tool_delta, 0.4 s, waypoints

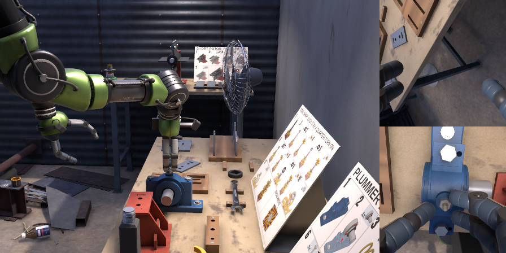R -56 416 1115, 0 100 -1, 10 -1 -99, 15, tips 0 -17 145, 12 15 147, -12 15 146. L -330 411 1251, 64 70 31, -61 71 -36, 80, tips 0 50 145, 12 -48 146, -12 -48 146. Base. Camera 1350, 0 27 96, 100 0 0

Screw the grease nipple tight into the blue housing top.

R465529446521525500546t500477500i500523500m500523500 L500500500500500500501t500500500i500500500m500500500 B500500500
